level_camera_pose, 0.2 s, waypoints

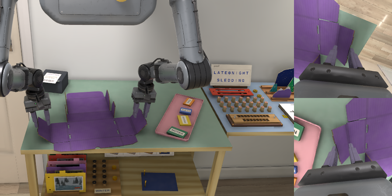R 36 807 1246, -10 99 -4, -96 -11 -27, 37. L -363 810 1137, 11 99 3, -96 11 -27, 37. Base. Camera 870, 4 50 86, 100 -8 0
R509702562490599496404489473037 L409702534511599503404511473037 B500500500

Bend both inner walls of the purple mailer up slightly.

R508702561483598495405482473036 L411702534515599504405516473036 B501500500
